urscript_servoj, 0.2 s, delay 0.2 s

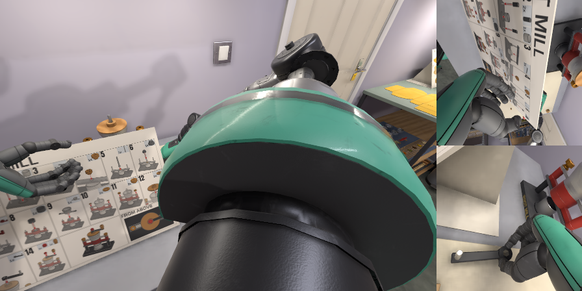R joints 47 104 -86 98 144 -22 -69, 327 -523 37, -1 0 -100, 94 35 -1, 9, tips 15 30 124, 15 62 125, 6 45 62, -10 43 56, -22 42 51. L joints 82 -4 -75 66 103 -68 140, 419 -286 283, -27 -95 -17, 1 -18 98, 30, tips 15 -24 124, 21 -69 126, 4 -69 125, -12 -70 122, -28 -72 109. Torso joints 335. Base. Head -73 38. Camera 44 -83 564, 20 -76 -62, -96 -29 4
servoj([0.8127, 1.8153, -1.4999, 1.7173, 2.5147, -0.3845, -1.2085]) # right
rq_move(232) # right
set_thumb([0.015, 0.030, 0.124]) # right
set_index([0.015, 0.062, 0.125]) # right
set_middle([0.006, 0.045, 0.062]) # right
set_ring([-0.010, 0.043, 0.056]) # right
set_little([-0.022, 0.042, 0.051]) # right
servoj([1.4303, -0.0714, -1.3053, 1.1550, 1.8017, -1.1861, 2.4435]) # left
rq_move(176) # left
set_thumb([0.015, -0.024, 0.124]) # left
set_index([0.021, -0.069, 0.126]) # left
set_middle([0.004, -0.069, 0.125]) # left
set_ring([-0.012, -0.070, 0.122]) # left
set_little([-0.028, -0.072, 0.109]) # left
set_torso([0.335])
set_base([0.000, 0.000, 0.0000])
set_head([-1.2787, 0.6602])

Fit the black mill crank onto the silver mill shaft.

servoj([0.8012, 1.8410, -1.4699, 1.7412, 2.4858, -0.3939, -1.1708]) # right
rq_move(255) # right
set_thumb([0.017, 0.051, 0.116]) # right
set_index([0.019, 0.040, 0.116]) # right
set_ring([-0.011, 0.043, 0.055]) # right
set_little([-0.021, 0.042, 0.051]) # right
set_index([0.021, -0.068, 0.125]) # left
set_little([-0.027, -0.072, 0.109]) # left
set_base([0.000, 0.000, -0.0001])
